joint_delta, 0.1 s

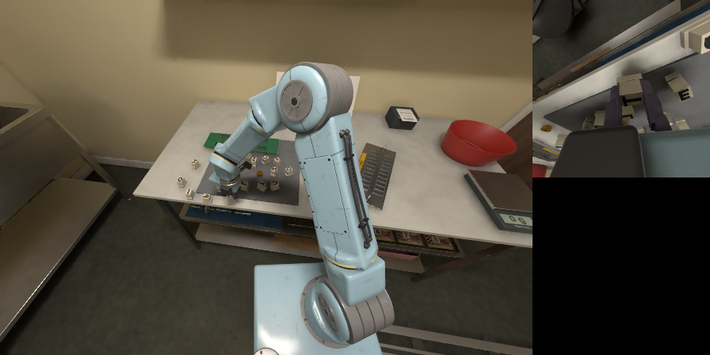R joints -17 36 29 115 -39 42 -100, 416 289 858, 0 1 -100, 43 90 1, 25. Torso joints 468. Base. Camera 16 182 1450, 63 -2 -78, -4 -100 0

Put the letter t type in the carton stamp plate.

R546459510500539541496475 B500500500
